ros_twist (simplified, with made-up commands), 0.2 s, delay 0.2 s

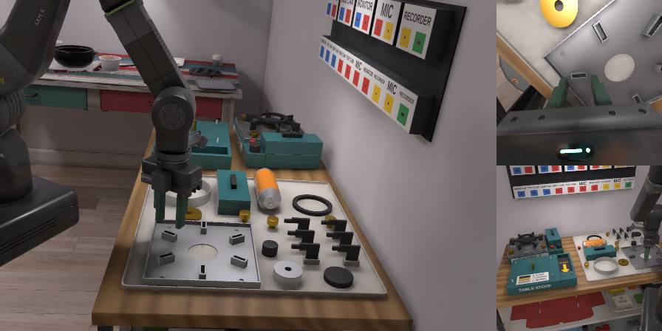R 176 -358 57, 0 0 -100, 0 -100 0, 38. Base. Camera -517 -817 532, 85 37 -39, 43 -90 10

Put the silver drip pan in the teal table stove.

twist: {linear: {x: -0.002, y: 0.000, z: -0.091}, angular: {x: 0.00, y: 0.00, z: 0.00}}
gripper: {position: 0.038}
cmd_vel: {linear: {x: 0.000, y: 0.000}, angular: {z: 0.00}}
